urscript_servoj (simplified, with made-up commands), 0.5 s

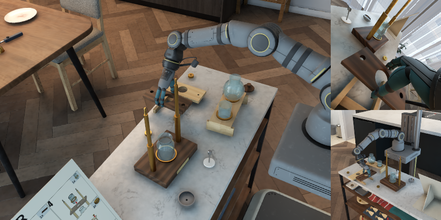R joints 11 66 16 48 24 69 -100, 604 62 73, 0 -1 -100, 7 100 -1, 66, tips 12 -2 105, 18 77 106, 3 78 105. Torso joints 528. Base. Camera 118 792 843, 41 -60 -69, -85 -52 -5
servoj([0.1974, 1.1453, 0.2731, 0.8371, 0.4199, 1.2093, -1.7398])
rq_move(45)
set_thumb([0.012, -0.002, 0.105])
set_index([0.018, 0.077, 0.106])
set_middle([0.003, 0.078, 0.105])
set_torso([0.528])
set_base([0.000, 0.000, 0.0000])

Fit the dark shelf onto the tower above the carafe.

servoj([0.0304, 0.6941, 0.1641, 1.1534, 0.4868, 0.9378, -1.1201])
rq_move(92)
set_thumb([0.014, 0.032, 0.105])
set_index([0.017, 0.053, 0.104])
set_middle([0.003, 0.065, 0.104])
set_torso([0.527])
